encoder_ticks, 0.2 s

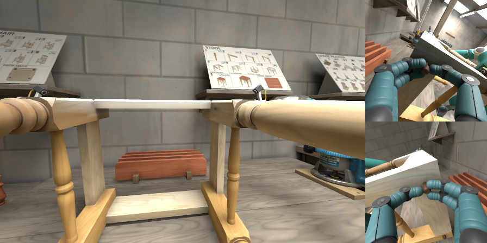R joints 57 44 8 74 118 -87 34, 585 -214 992, 13 99 -9, 97 -14 -17, 5, tips 0 -13 128, 12 9 130, -12 8 131. L joints 66 41 6 57 120 -98 41, 595 205 994, -3 -100 -2, -91 2 42, 4, tips 0 13 129, 12 -9 130, -12 -8 131. Torso joints 406. Base. Head -9 4. Camera 189 -15 1000, 98 -16 -8, -16 -99 0
2698,2544,2139,2886,3391,1059,2433,5,0,-13,128,12,9,130,-12,8,131,2803,2511,2114,2701,3418,934,2517,4,0,13,129,12,-9,130,-12,-8,131,406,0,0,2048,1945,2097

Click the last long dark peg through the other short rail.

2697,2543,2138,2890,3390,1061,2436,1,0,-11,127,12,7,129,-12,7,131,2803,2510,2113,2703,3418,935,2518,1,0,11,128,12,-7,130,-12,-7,131,405,0,0,2048,1945,2097
